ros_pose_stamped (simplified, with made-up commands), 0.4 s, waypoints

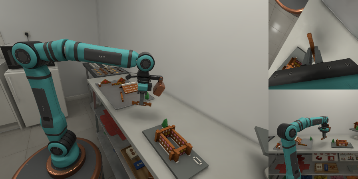R 363 -425 128, 0 1 -100, 86 52 1, 11. Camera -132 -738 473, 73 54 -42, 62 -79 5
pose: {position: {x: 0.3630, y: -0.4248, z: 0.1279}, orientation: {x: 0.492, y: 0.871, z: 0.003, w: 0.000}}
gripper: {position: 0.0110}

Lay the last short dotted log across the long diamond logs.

pose: {position: {x: 0.3089, y: -0.5912, z: 0.1305}, orientation: {x: 0.345, y: 0.939, z: 0.000, w: 0.000}}
gripper: {position: 0.0000}
